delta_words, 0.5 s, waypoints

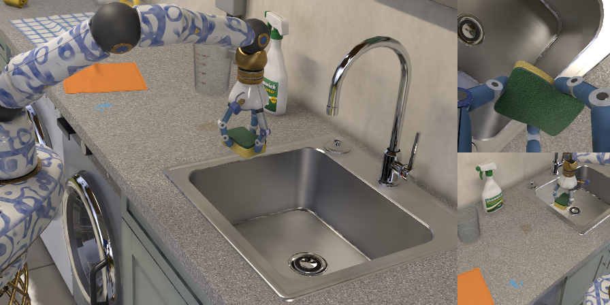R 75 716 1484, 0 100 0, -63 0 78, 60, tips 0 -41 147, 32 18 147, -32 18 147. Camera 1697, 2 45 89, 100 -5 0

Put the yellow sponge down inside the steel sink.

R right 28 down 51 near 85 tipaway 0 close 15t500503499i495497499m505497499
